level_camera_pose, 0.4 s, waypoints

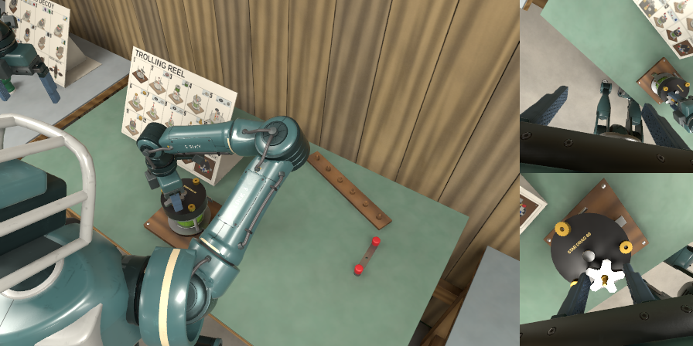R -246 832 621, 1 100 -1, 46 -1 -89, 50. L -536 575 723, 0 100 -1, 99 0 -11, 110. Base. Camera 990, -2 77 64, 100 3 0
R439708405501600499546499411050 L366644431500600499599500489110 B500500500

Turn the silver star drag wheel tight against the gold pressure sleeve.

R439708405501600499546499411061
